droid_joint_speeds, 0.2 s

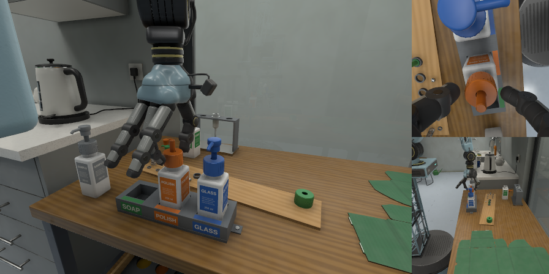R joints 3 34 6 137 -20 10 -145, 495 18 170, 0 0 -100, -97 23 0, 54, tips 0 -39 176, 30 124 157, 0 37 178, -30 125 157. Torso joints 643. Base. Camera 130 -193 339, 89 33 -32, 35 -94 0

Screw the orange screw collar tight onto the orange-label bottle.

[-0.01, 0.01, -0.01, 0.01, 0.00, -0.02, 0.01, 0.70, 0.000, 0.026, 0.000, 0.000, 0.000, 0.000, 0.000, -0.028, 0.000, 0.000, 0.000, 0.000, 0.000, 0.000, 0.000, 0.00]
